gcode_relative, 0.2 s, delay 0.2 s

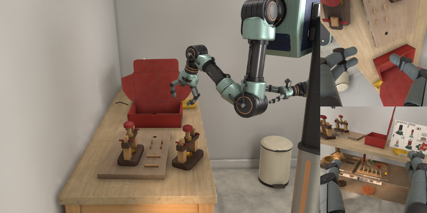R 296 -333 138, 66 75 -7, 74 -63 24, 126, tips 0 -75 146, 12 74 147, -12 74 147. L 413 263 252, 35 3 -93, 89 31 34, 60, tips 0 39 138, 12 -38 138, -12 -38 139. Base. Camera -486 1290 727, 67 -66 -35, -71 -70 -5

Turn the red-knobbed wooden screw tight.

M2
